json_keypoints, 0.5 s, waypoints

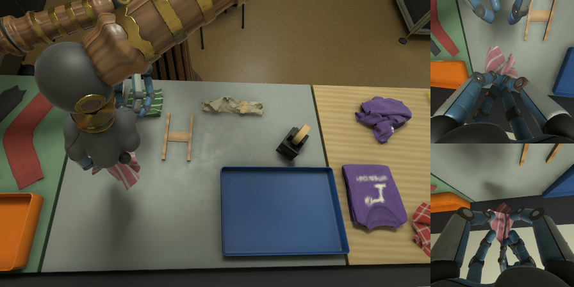R 565 60 216, 83 -3 -56, 45 62 64, 50, tips 0 -34 179, 35 0 179, 0 35 179, -35 0 179. L 714 68 285, 0 -18 -98, -70 70 -12, 3, tips 0 7 180, 13 1 177, 2 -15 178, -5 -4 181. Base. Camera 890 266 800, -37 7 -93, 1 100 7
{"right": {"points": [464.9, 63.5, 283.0, 548.8, 38.0, 194.0, 580.3, 81.6, 238.7], "thumb": [0.0, -34.5, 179.1], "index": [35.1, -0.4, 179.1], "middle": [-0.3, 35.1, 178.9], "ring": [-34.6, -0.2, 179.1]}, "left": {"points": [714.3, 88.9, 403.6, 706.1, 75.9, 284.0, 722.2, 59.8, 286.8], "thumb": [0.0, 7.4, 180.4], "index": [12.8, 1.0, 177.2], "middle": [1.9, -15.1, 177.9], "ring": [-4.5, -4.3, 181.1]}, "base": [0.0, 0.0, 0.000]}

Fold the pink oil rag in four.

{"right": {"points": [509.5, 80.0, 274.4, 601.2, 52.7, 194.8, 627.4, 94.9, 237.6], "thumb": [0.0, -33.1, 179.1], "index": [33.3, -0.4, 179.1], "middle": [-0.3, 33.2, 178.8], "ring": [-32.8, -0.2, 179.0]}, "left": {"points": [714.5, 89.2, 403.5, 707.3, 75.1, 284.1, 721.3, 61.1, 286.6], "thumb": [0.0, -20.6, 160.5], "index": [-18.1, 0.0, 155.2], "middle": [0.2, 17.9, 154.8], "ring": [37.5, 0.0, 151.2]}, "base": [0.0, -0.7, 0.000]}
